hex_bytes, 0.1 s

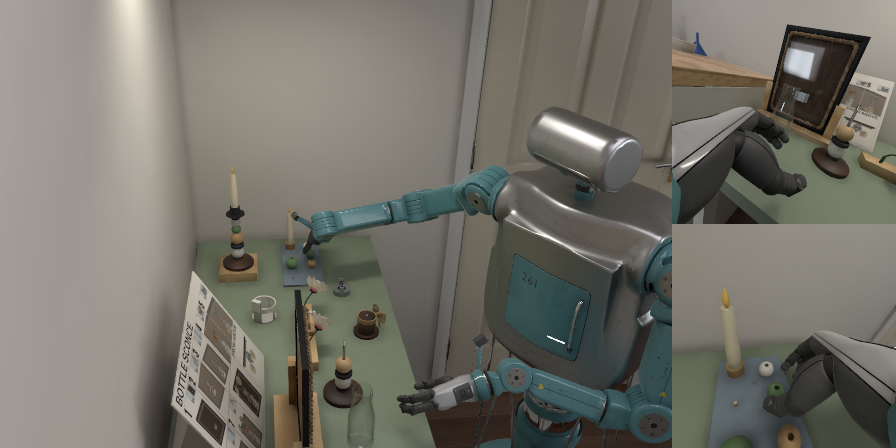R -60 1019 1713, -44 85 28, 52 -1 85, 30, tips 15 16 124, 15 78 125, 7 44 74. L 182 1002 1056, -73 49 47, 59 12 79, 54, tips 15 -12 124, 21 -81 125, 4 -81 125. Base. Camera 1068, 1 48 88, 100 -2 0

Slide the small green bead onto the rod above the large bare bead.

7D7803843800800800CE18008478008007B980080080080080080080080080080070B800800800800800800800800800800800800
